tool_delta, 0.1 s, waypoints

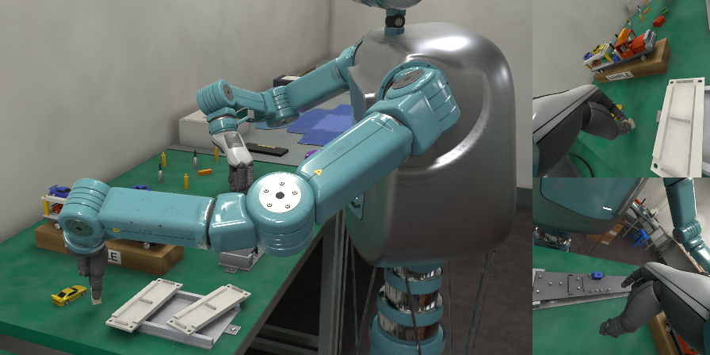R -55 504 1216, 0 100 0, 41 0 -91, 52, tips 15 2 125, 16 95 126, 6 43 75. L -291 544 879, 0 100 0, 47 0 -88, 0, tips 15 -41 124, 17 -56 125, 7 -45 63. Base. Camera 589, 0 36 93, 100 -1 0

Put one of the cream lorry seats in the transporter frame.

R459463501500500563472t500520500i500480500m500500500 L578487451500500516501t502490496i501510496m500500500 B500500500
